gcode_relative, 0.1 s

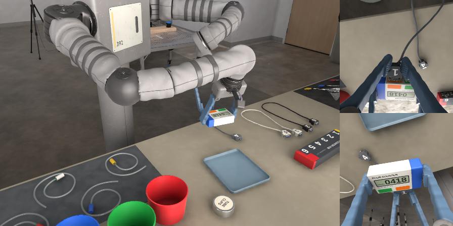R 519 -24 119, -26 20 -94, -61 -79 0, 103. L 450 19 114, 14 -10 -99, 68 73 2, 18. Camera 826 -817 596, -47 74 -49, 84 54 0

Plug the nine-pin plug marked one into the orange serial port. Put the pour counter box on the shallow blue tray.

T1 G91 G1 X0.0 Y0.0 Z0.0 A0.0 B0.0 C0.0 S93.1
T2 G91 G1 X0.3 Y-0.1 Z-0.1 A-0.1 B-0.1 C-0.2 S0.3
